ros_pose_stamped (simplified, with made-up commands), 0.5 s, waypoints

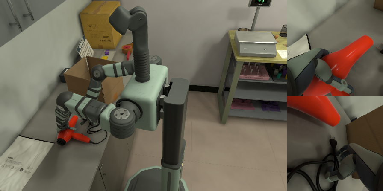R 491 -130 798, -7 -12 -99, 79 -62 2, 24, tips 13 13 90, 14 63 91, 5 37 62, -8 34 55. L 576 20 834, -23 -34 -91, -96 -8 27, 81, tips 14 22 97, 18 -88 105, 3 -80 105, -11 -81 102. Base. Camera -221 744 1895, 26 -72 -64, -95 -31 -4
right_pose: {position: {x: 0.4915, y: -0.1296, z: 0.7978}, orientation: {x: 0.897, y: 0.436, z: -0.060, w: 0.039}}
right_gripper: {position: 0.0244}
right_thumb: {thumb_x: 0.0129, thumb_y: 0.0130, thumb_z: 0.0904}
right_index: {index_x: 0.0137, index_y: 0.0634, index_z: 0.0910}
right_middle: {middle_x: 0.0050, middle_y: 0.0368, middle_z: 0.0622}
right_ring: {ring_x: -0.0083, ring_y: 0.0342, ring_z: 0.0555}
left_pose: {position: {x: 0.5756, y: 0.0198, z: 0.8341}, orientation: {x: 0.735, y: -0.645, z: 0.028, w: 0.207}}
left_gripper: {position: 0.0806}
left_thumb: {thumb_x: 0.0144, thumb_y: 0.0216, thumb_z: 0.0970}
left_index: {index_x: 0.0175, index_y: -0.0879, index_z: 0.1046}
left_middle: {middle_x: 0.0033, middle_y: -0.0799, middle_z: 0.1051}
left_ring: {ring_x: -0.0106, ring_y: -0.0808, ring_z: 0.1021}
base: {forward: 0.0000, left: 0.0000, turn_left: 0.000}

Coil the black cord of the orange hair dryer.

right_pose: {position: {x: 0.4903, y: -0.1296, z: 0.7934}, orientation: {x: 0.897, y: 0.435, z: -0.063, w: 0.037}}
right_gripper: {position: 0.0155}
right_thumb: {thumb_x: 0.0132, thumb_y: 0.0182, thumb_z: 0.0910}
right_index: {index_x: 0.0142, index_y: 0.0564, index_z: 0.0916}
right_middle: {middle_x: 0.0050, middle_y: 0.0368, middle_z: 0.0623}
right_ring: {ring_x: -0.0083, ring_y: 0.0342, ring_z: 0.0556}
left_pose: {position: {x: 0.5752, y: 0.0206, z: 0.8318}, orientation: {x: 0.735, y: -0.645, z: 0.027, w: 0.209}}
left_gripper: {position: 0.0775}
left_thumb: {thumb_x: 0.0116, thumb_y: 0.0177, thumb_z: 0.0988}
left_index: {index_x: 0.0178, index_y: -0.0859, index_z: 0.1053}
left_middle: {middle_x: 0.0033, middle_y: -0.0782, middle_z: 0.1051}
left_ring: {ring_x: -0.0106, ring_y: -0.0792, ring_z: 0.1022}
base: {forward: 0.0000, left: -0.0002, turn_left: 0.000}
